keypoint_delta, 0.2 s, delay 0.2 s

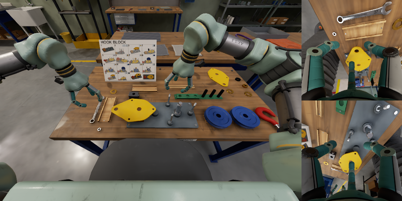R 125 340 382, -11 99 10, -17 8 -98, 73, tips 0 -50 146, 36 20 147, -36 21 147. L -293 380 327, 16 99 -3, -34 8 94, 69, tips 0 43 146, 37 -21 146, -37 -21 146. Base. Head 0 50. Camera 1363, 0 77 64, 100 0 0

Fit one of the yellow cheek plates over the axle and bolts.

R426557468427492460493495522t500512499i490494498m510494498 L564565507520500505544487507t500500501i500500500m500500500 B500500500
